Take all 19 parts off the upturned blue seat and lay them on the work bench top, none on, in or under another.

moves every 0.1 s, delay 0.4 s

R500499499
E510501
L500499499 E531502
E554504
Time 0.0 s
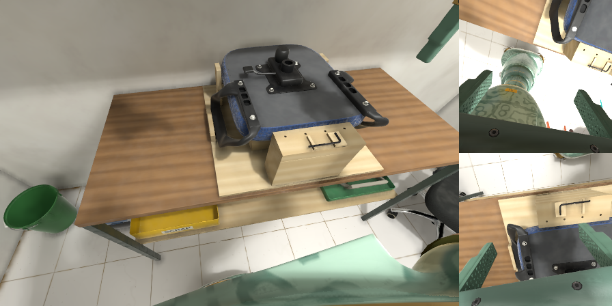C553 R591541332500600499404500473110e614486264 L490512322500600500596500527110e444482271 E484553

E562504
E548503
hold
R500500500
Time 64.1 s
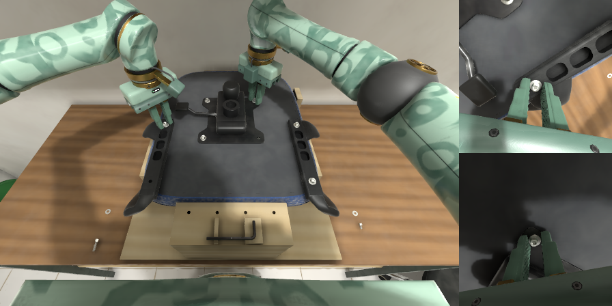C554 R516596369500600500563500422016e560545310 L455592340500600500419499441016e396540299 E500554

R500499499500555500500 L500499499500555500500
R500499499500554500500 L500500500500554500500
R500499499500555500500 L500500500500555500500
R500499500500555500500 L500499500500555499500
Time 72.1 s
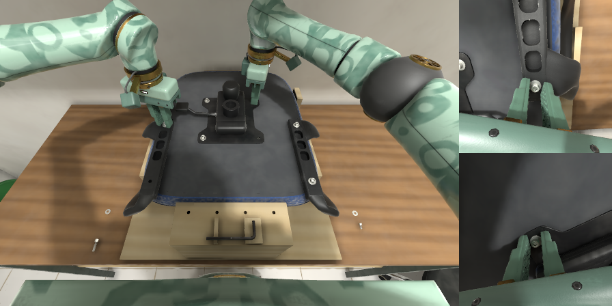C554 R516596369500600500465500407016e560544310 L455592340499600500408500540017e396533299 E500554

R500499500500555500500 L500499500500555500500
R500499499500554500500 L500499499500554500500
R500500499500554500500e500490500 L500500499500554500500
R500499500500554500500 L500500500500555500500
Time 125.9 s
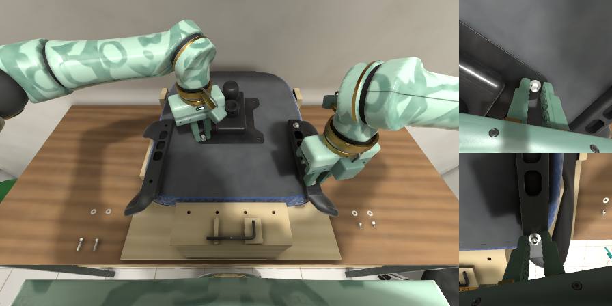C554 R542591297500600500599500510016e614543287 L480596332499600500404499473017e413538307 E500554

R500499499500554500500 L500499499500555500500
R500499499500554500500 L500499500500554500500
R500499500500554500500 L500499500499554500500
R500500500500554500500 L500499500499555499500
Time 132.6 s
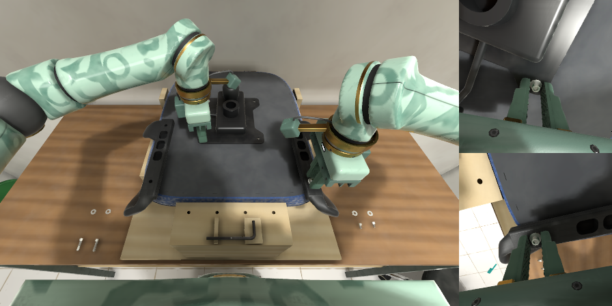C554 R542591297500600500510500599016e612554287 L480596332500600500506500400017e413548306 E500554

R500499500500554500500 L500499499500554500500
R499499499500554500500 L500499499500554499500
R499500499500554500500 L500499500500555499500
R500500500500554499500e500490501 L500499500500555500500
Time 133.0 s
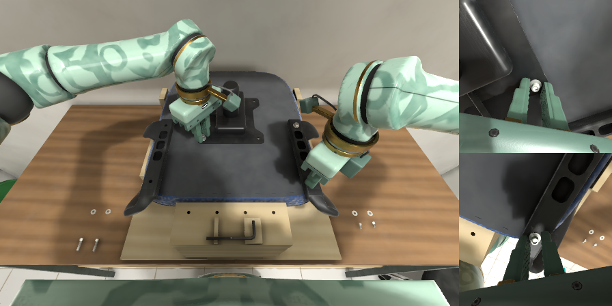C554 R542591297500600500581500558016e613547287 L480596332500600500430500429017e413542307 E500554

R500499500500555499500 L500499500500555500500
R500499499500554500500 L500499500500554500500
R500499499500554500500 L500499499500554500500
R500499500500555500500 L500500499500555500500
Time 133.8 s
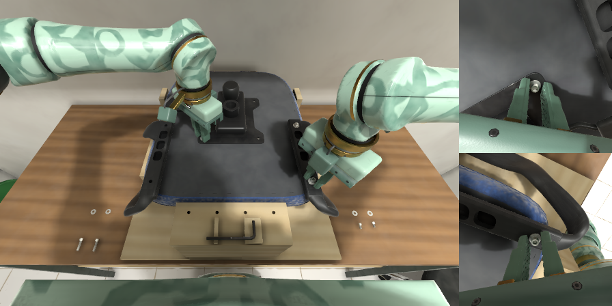C554 R542591297500600500550500413016e614535288 L481596332499600500436500577017e414531307 E500554

R500499500500531500500 L500500499500531500500
R500499500500507500500 L500500500500507500500
R500499500500479500500 L500500500500479500500e497507500
R500499500500456500500 L500500500500456500500
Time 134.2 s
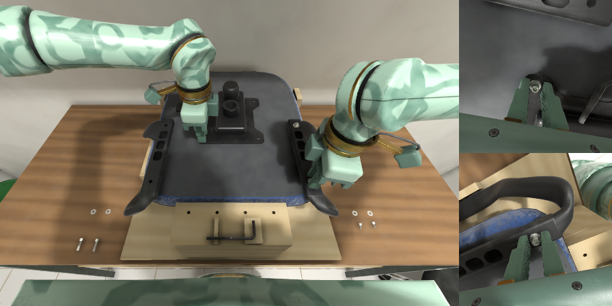C554 R542591297500600500470500405016e614530287 L481596332500600500514500599014e414527307 E500554

R500499500500447500500 L500500500500447500500
R500499500500445500500 L500500500500445500500
R500499499500446500500 L500500500500446500500
R500499499500446500500 L500500500500445500500
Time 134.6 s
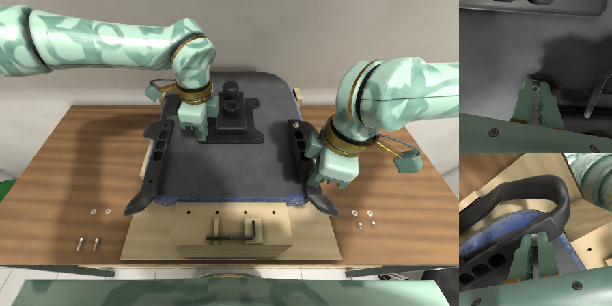C554 R542591297500600500475500403008e614529287 L481596332500600500508500600009e414527307 E500554

R500499499500445500500e501516500 L499500500500445500500
R500499499500445500500 L499500500500446500500
R500499499500445500500 L499500500500445501500
R500499499500446500500 L499499500500445501500
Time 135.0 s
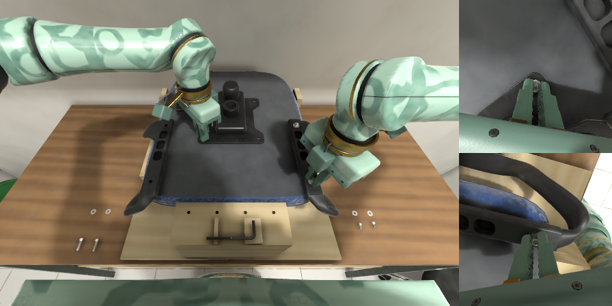C554 R542591297500600500555500417008e614534288 L481596332500600500432500573009e414531307 E500554

R501499499500446500500 L499499500500445501500
R501499499500446500500 L499499500500446501500e501514500
R501499499500446500500 L499499500501446501500
R501500499500446500500 L499499500500446501500
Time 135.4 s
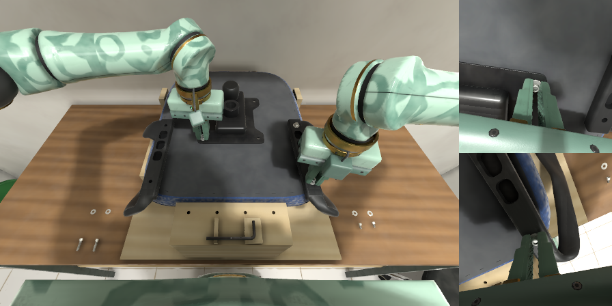C554 R542591297500600500599500486008e614540288 L481596332500600499400500498009e413535307 E500554

R501499499500445500500e497517499 L499498500500446501500
R501499498500445500500 L499498500500445501500
R501499498500446499500 L499498500500445501500
R501499499499446499500 L499497500500445501500
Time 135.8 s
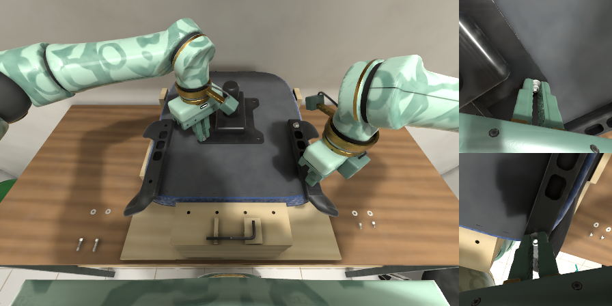C554 R542591297500600500577500563008e613546288 L481596332500600500434500425009e413541307 E500554

R500499499499445500500 L500498499500446500500
R500500499500449500500 L500499499500450500500
R500500499500469500500 L500500499500469500500
R500500499500490500500 L500500499500490500500
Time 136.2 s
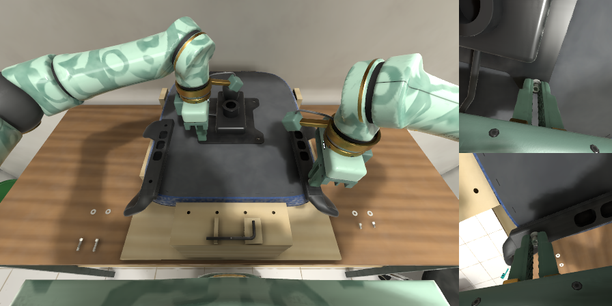C554 R542590297500600500505500600008e612553287 L480595332500600499512500401009e413546306 E500554

R500499500
hold
hold
hold
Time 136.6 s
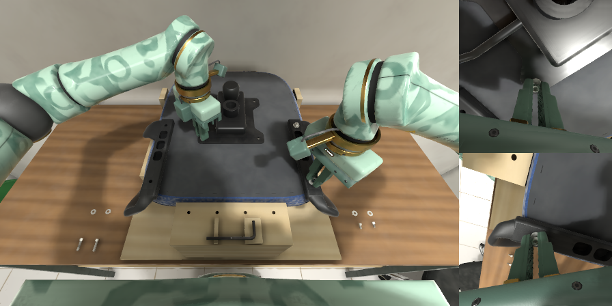C554 R542590297500600500448500586008e610558287 L481595332500600500565500424009e414551306 E500554

L500499500
L499500501
hold
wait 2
R499495500 L500497500
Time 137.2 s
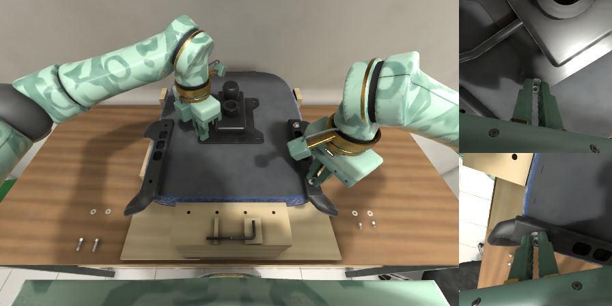C554 R542590297500600500448500585008e610558287 L480595332500600500565500424009e414551306 E500554

R499490500e499495503 L500494500
R500483499 L500490499
R501477499500502500500 L498487498
R506477497499509500500 L494483496499503500500
R512479496497519500500 L488481494498507500500
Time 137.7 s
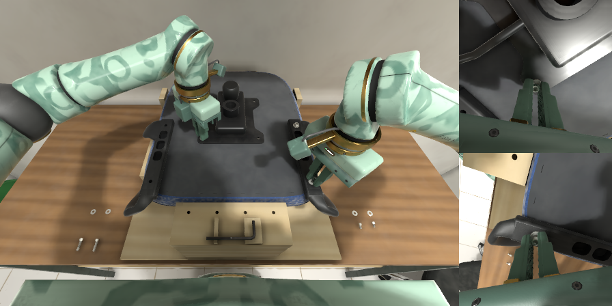C554 R542589297500600500448500586008e610557288 L480595333500600499565500424009e414551306 E500554

R521485494496532499500 L480482490497512500500
R529491491495543498500 L472485487496516500500
R533495489494548497500 L466489485495519499500
R533497488494549496500 L462494484494520499500
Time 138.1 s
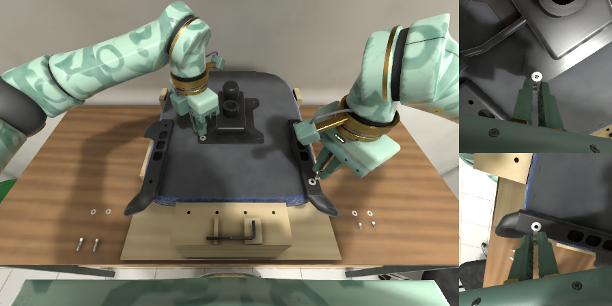C554 R543581297500600500453500588008e612549289 L479589332500600499564499423009e413547306 E500554

R533498488494550494500 L460497484494521499500
R534499487494550493500 L459499484494521498500
R534500487494550492500 L459499484494521497500
R533502488494550491500 L459499484494521497500
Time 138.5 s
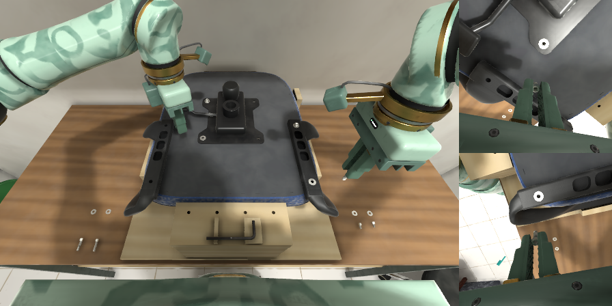C554 R555576294500600492512508599008e622540278 L468583327500600494545494411009e402542302 E500554

R529508489494549489500 L459500485494520497500
R526515489494549488500 L459500485494521496500
R523521490494549487500 L459500485494521496500
R520525491494549486500 L461501484495520496500
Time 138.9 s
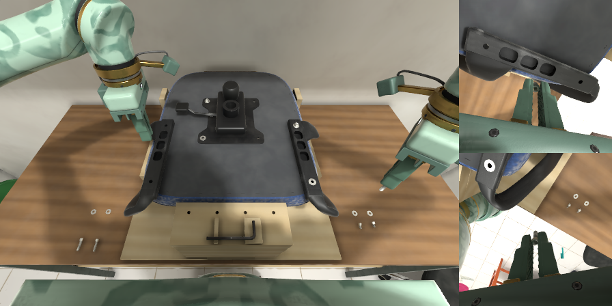C554 R570576288499599483579511561008e632535261 L450582320501599485514485402009e387539293 E500554

R519528491494548485500 L464506484495520495500
R519528492495547484500 L466512484494520494500
R519528492495548483500 L470519482494520494500
R518528491495547483500 L474524481495520494500
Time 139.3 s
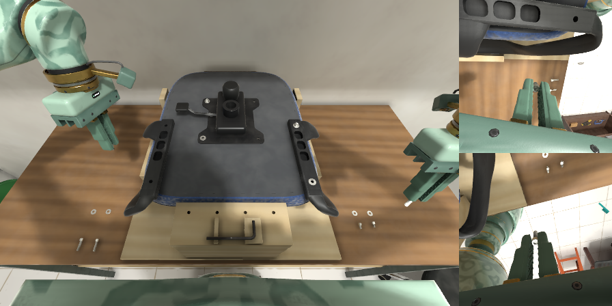C554 R582582284500597474599497489008e635536249 L432582313500597476481477405009e376535281 E500554

R515529492494547482500 L476528482495520494500
R511530494494547480500 L477531482495520493500
R505532495494546478500 L479532483495519492500
R501533496495545478500 L482533484495519492500
